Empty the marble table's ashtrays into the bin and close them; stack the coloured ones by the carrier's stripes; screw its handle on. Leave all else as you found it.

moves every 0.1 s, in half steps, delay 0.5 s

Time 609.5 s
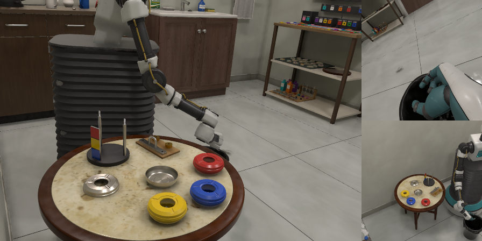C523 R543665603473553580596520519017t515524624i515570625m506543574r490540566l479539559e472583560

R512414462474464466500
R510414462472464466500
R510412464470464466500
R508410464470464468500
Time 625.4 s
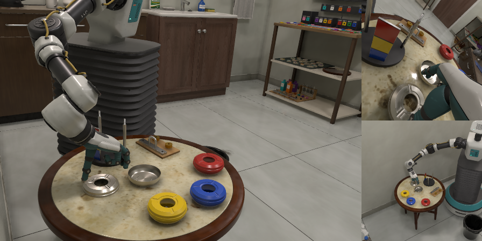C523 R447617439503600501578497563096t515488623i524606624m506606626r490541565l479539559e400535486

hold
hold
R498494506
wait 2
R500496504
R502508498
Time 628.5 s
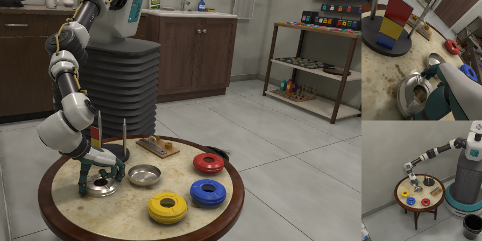C523 R445626437502600502577497564093t515492623i524599625m506599625r490541566l478539559e412544488

R506480508498500502500
R516462512r500500497
R536444524498498502500r500500497l500500498
R558440536496500504500
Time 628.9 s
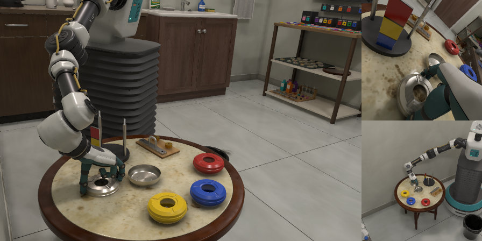C523 R445626437502600502577497564091t515495625i524601626m506601626r490541564l479539557e411544488

R576444544496500506500r500501497l500501498
R584452548496500504500
R588466546496500504500
R586480546494500506500
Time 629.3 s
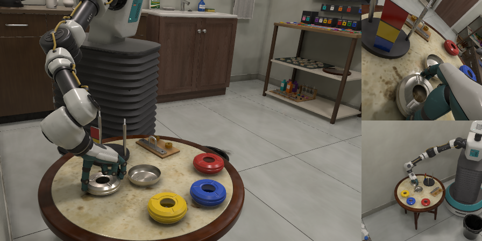C523 R447623438501600501577499564091t515494625i524600625m506600625r490540561l479539554e406542488

R568490538r499501499l500501499
R548494526496500502500
R522496514
hold
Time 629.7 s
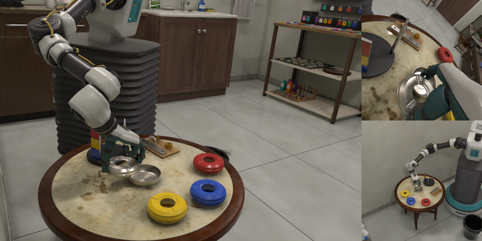C523 R461612445497600498577503564091t515494625i524600625m506600625r490541558l479540552e400534486

hold
R498496502
hold
R498504500
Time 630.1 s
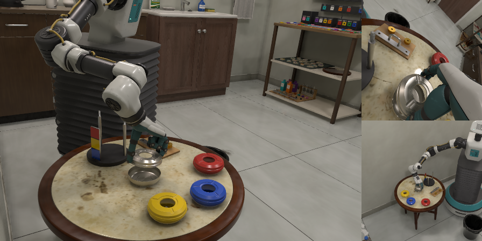C523 R476610452494600495577508564091t515494625i524600625m506600625r490542557l479541551e404542489

R496520496
R496532496500500498500
R496534498
R496524498
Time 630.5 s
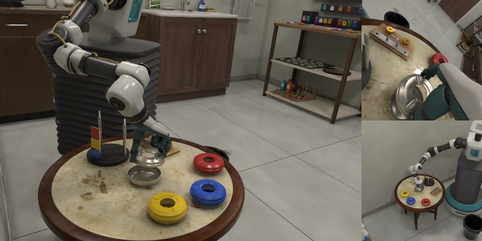C523 R477610453494600495577508564091t515494625i524600625m506600625r490542556l479541551e405543489

R494512498498500500500
R490502494
R488498494
R490498494502500498500
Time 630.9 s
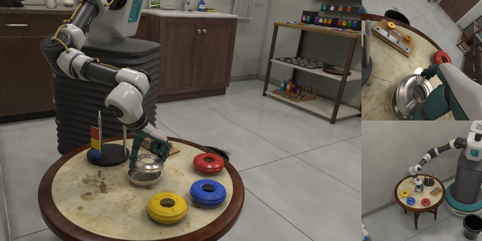C523 R477615452494600495577508564091t515494625i524600625m506600625r490542556l479541551e407546490

R492500496506500494500
R494502498508500490500
R494504500508500488500
R496502500506500490500
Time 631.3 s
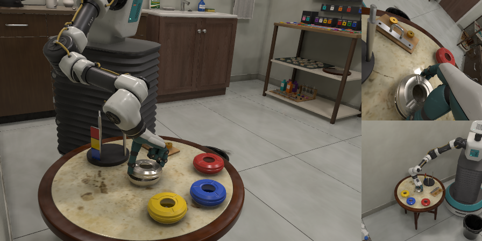C523 R475619451495600494577508564091t515494625i524600625m506600625r490542556l479541551e408549492

hold
hold
hold
hold
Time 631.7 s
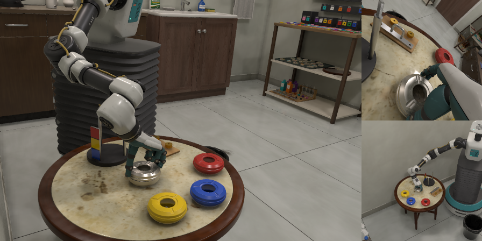C523 R474620450500600499577501564091t515494625i524600625m506600625r490542556l479541551e409548491

R498496502
R498498500
R498498500
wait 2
Rt501512502i499493501m500494500
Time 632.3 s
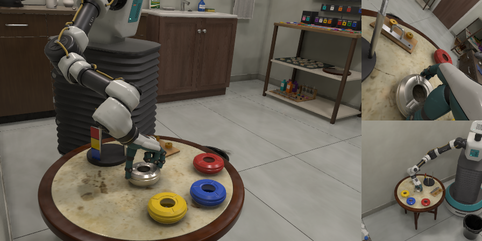C523 R474621450503600501577497564091t515494625i524600625m506600625r490542556l479541551e409548491

Rt500501500i500499500m500499500
Rt500498500i500502500m500502500
Rt500497499i500501500m500504500
Rt500496499i500503500m500506500r500499502l500499502
Ri500504499r500497503l500499503
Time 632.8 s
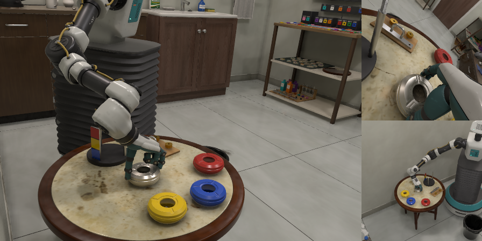C523 R474621449503600501577497564091t515494625i524600625m506600625r490542556l479541551e410549491

Rm500502500r500499506l501498504
Rl501499505
Rr500500503
Rr500500502l500500503
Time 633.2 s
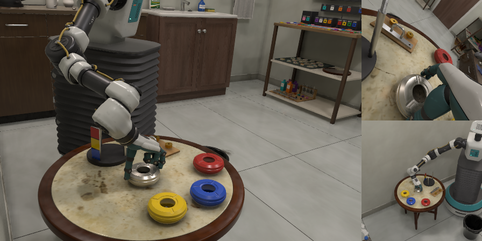C523 R474621449503600501577497564096t515491624i524602625m506602625r490542556l479541551e410549491

Rr500500502
Rr500500502l500500502
Rr500500502
hold
